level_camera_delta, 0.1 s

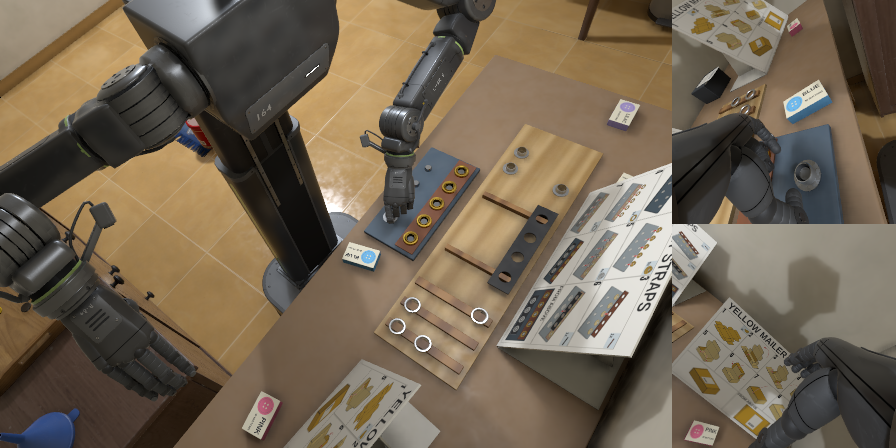R -298 495 155, 0 100 0, 73 0 -68, 81, tips 13 -10 103, 18 89 104, 3 90 105, -11 90 102, -24 88 86. L -19 865 557, -5 100 2, 14 -2 99, 27, tips 13 -12 90, 13 -67 92, 6 -36 62, -8 -34 55, -18 -33 49. Base. Camera 1690, -15 84 52, 99 17 0

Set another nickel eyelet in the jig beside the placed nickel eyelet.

R500500500500500500500 L550469519500500499501t500500500i500500500m500500500r500500500l501500499 B500500500
